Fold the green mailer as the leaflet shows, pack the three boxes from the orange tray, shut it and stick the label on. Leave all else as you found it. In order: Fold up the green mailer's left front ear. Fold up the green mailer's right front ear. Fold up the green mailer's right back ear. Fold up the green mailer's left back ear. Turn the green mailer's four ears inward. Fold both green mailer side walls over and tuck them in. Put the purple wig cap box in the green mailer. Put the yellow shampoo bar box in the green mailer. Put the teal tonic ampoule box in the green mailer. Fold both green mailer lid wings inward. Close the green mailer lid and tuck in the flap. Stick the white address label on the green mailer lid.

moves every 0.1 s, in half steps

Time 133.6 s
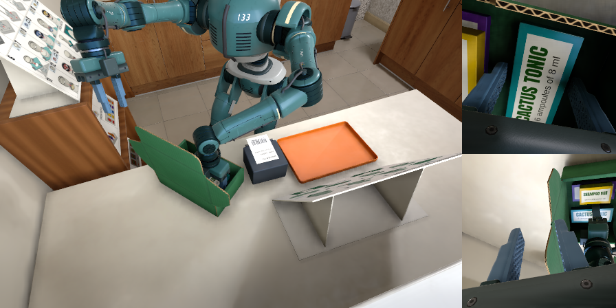C550 R422601374507593463550528582036e414580463 L480672362500600500585500447069e546600392

L511380502503490500500
L519380499505478504500
L530386486510458507500
L541396478513442511500
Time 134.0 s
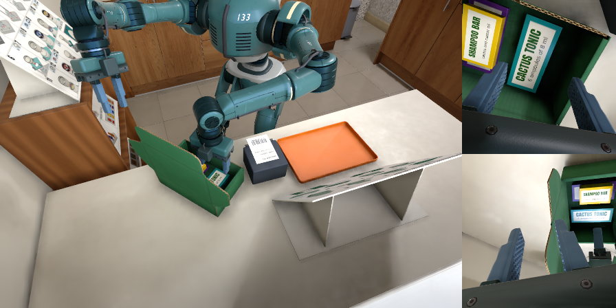C550 R422600374507593463550529582036e414580463 L484647361496600503592504462069e553589393

L546404472514432512500e543464509
L547410469514430512500
L544412469514430512500
L546412468515428511500
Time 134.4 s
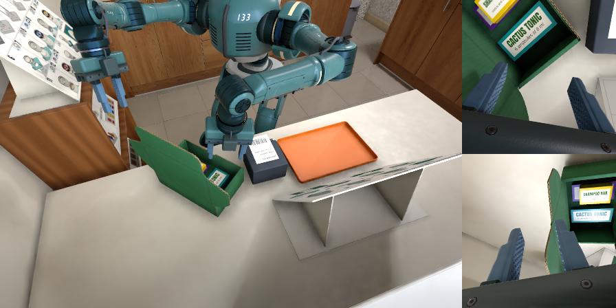C550 R422600374507593463550529582036e414580463 L493627355484598508598515514069e562583395

L546412468514428512500
L545412466514430512500
L535418453510430515500
L518424436506432515500
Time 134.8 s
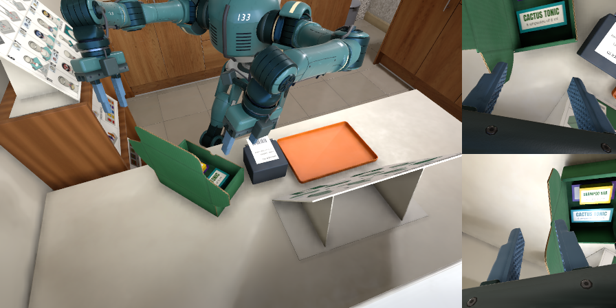C550 R422600374507593463550529582036e414580463 L503608347470595505575520563069e567578397

L489452415498444514500
L458482400488462511500
L456502421488478504500
L477504465493492500500
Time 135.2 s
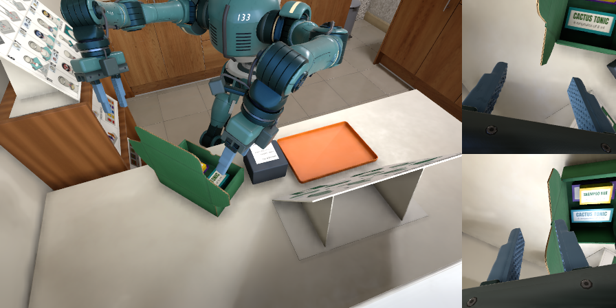C550 R422601374507593463550529582036e414580463 L497602329463592491550528582069e552575396

hold
hold
hold
R500506500 L497508500
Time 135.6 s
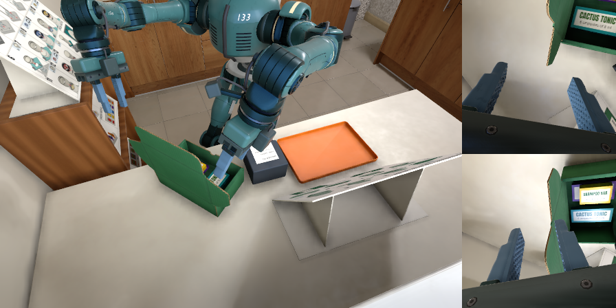C550 R422600374507593463550529582036e414580463 L497602328463592489550529581069e551575396

R500520500e500518500 L500520500e501514502
R500536500e502536499 L500536500e500532503
R499548498e500548500 L499548498e501544502
R500552500e496548501 L498552501e506548498
